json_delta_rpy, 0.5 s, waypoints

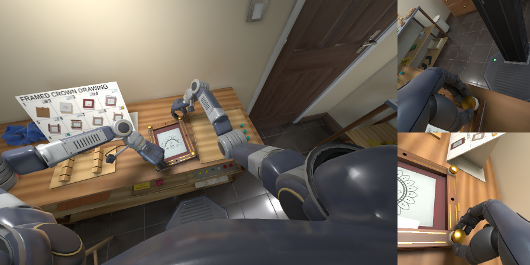R 615 -21 856, 0 0 -100, 34 94 0, 21, tips 15 29 125, 24 66 125, 6 65 125, -10 40 66, -22 39 60. L 353 127 854, 0 -1 -100, 65 76 0, 16, tips 15 -32 124, 23 -66 125, 6 -60 124, -10 -43 56, -22 -41 51. Base. Head -13 57. Camera 104 -15 1468, 52 -12 -84, -22 -97 0

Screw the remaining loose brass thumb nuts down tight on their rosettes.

{"right": {"position": {"x": -1.2, "y": 0.5, "z": 1.4}, "rotation": {"roll": -0.1, "pitch": -0.3, "yaw": -25.2}, "grip": 0.05, "thumb": {"thumb_x": 0.5, "thumb_y": 5.6, "thumb_z": -0.8}, "index": {"index_x": -0.4, "index_y": -3.1, "index_z": -0.7}, "middle": {"middle_x": 0.0, "middle_y": -3.3, "middle_z": -0.4}, "ring": {"ring_x": 0.0, "ring_y": 0.0, "ring_z": 0.1}, "little": {"little_x": 0.2, "little_y": -0.8, "little_z": -0.7}}, "left": {"position": {"x": -1.7, "y": 1.7, "z": 1.1}, "rotation": {"roll": 0.2, "pitch": 0.2, "yaw": 25.4}, "grip": 0.22, "thumb": {"thumb_x": 0.1, "thumb_y": 3.3, "thumb_z": 0.4}, "index": {"index_x": -0.5, "index_y": -3.2, "index_z": 0.4}, "middle": {"middle_x": 0.0, "middle_y": -2.1, "middle_z": 0.2}, "ring": {"ring_x": 0.0, "ring_y": 0.9, "ring_z": 0.0}, "little": {"little_x": 0.7, "little_y": 0.8, "little_z": 0.9}}, "base": {"forward": 0.1, "left": 0.0, "turn_left": 0.0}, "head": {"pan": 0.1, "tilt": -0.1}}
